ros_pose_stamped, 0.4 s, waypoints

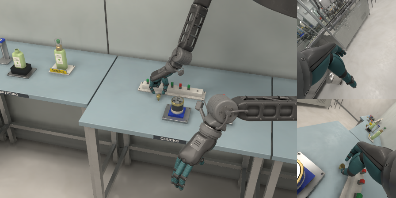R 169 -489 52, 0 0 -100, 70 -72 0, 18, tips 15 24 124, 15 69 125, 6 43 74, -10 41 66. L 599 95 292, 0 0 -100, -100 0 0, 96, tips 15 12 123, 21 -106 124, 4 -106 125, -13 -107 122. Base. Camera 1210 593 1171, -53 -59 -61, -74 67 0
right_pose: {position: {x: 0.1693, y: -0.4895, z: 0.0524}, orientation: {x: 0.926, y: 0.377, z: -0.002, w: 0.000}}
right_gripper: {position: 0.0176}
right_thumb: {thumb_x: 0.0149, thumb_y: 0.0235, thumb_z: 0.1242}
right_index: {index_x: 0.0151, index_y: 0.0688, index_z: 0.1253}
right_middle: {middle_x: 0.0061, middle_y: 0.0434, middle_z: 0.0742}
right_ring: {ring_x: -0.0099, ring_y: 0.0409, ring_z: 0.0659}
left_pose: {position: {x: 0.5990, y: 0.0948, z: 0.2919}, orientation: {x: 0.707, y: -0.707, z: 0.000, w: 0.000}}
left_gripper: {position: 0.0960}
left_thumb: {thumb_x: 0.0150, thumb_y: 0.0120, thumb_z: 0.1231}
left_index: {index_x: 0.0211, index_y: -0.1056, index_z: 0.1242}
left_middle: {middle_x: 0.0040, middle_y: -0.1062, middle_z: 0.1253}
left_ring: {ring_x: -0.0126, ring_y: -0.1069, ring_z: 0.1215}
base: {forward: 0.0000, left: 0.0000, turn_left: 0.000}

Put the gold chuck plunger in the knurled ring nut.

right_pose: {position: {x: 0.1690, y: -0.4885, z: 0.0336}, orientation: {x: 0.926, y: 0.377, z: -0.002, w: 0.000}}
right_gripper: {position: 0.0186}
right_thumb: {thumb_x: 0.0146, thumb_y: 0.0236, thumb_z: 0.1244}
right_index: {index_x: 0.0148, index_y: 0.0701, index_z: 0.1254}
right_middle: {middle_x: 0.0060, middle_y: 0.0434, middle_z: 0.0747}
right_ring: {ring_x: -0.0099, ring_y: 0.0409, ring_z: 0.0661}
left_pose: {position: {x: 0.5991, y: 0.0951, z: 0.2920}, orientation: {x: 0.707, y: -0.707, z: 0.000, w: 0.000}}
